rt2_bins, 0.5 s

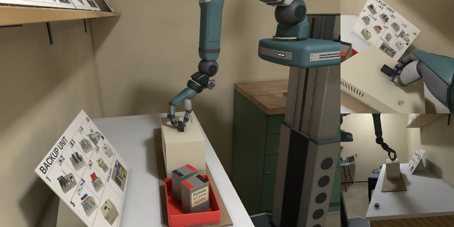R 540 68 187, 6 18 -98, 99 -14 3, 11, tips 15 34 124, 21 59 126, 4 60 125. Camera 785 1007 587, -20 -92 -35, -97 23 -5

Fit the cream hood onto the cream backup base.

0 128 128 127 128 128 128 255 128 128 128 128 128 128 128 128 128
